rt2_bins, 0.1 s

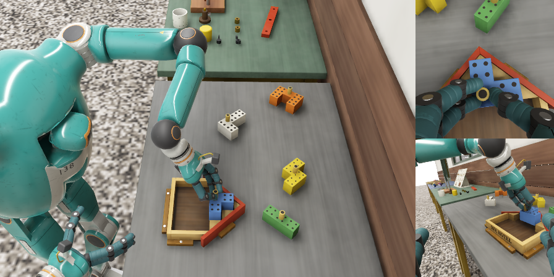R 360 -181 162, 13 99 -7, 99 -13 -6, 126, tips 0 -75 146, 12 74 147, -12 74 147. L 538 63 90, 49 13 -86, 21 -98 -3, 5, tips 0 12 145, 12 -10 147, -12 -11 146. Base. Camera 810 -619 1033, -28 65 -71, 92 39 0

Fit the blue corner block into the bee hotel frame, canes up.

0 128 128 128 128 128 128 0 128 128 128 128 128 128 128 128 128 129 128 124 130 128 128 255 128 128 128 128 128 128 128 128 128 128 128 128
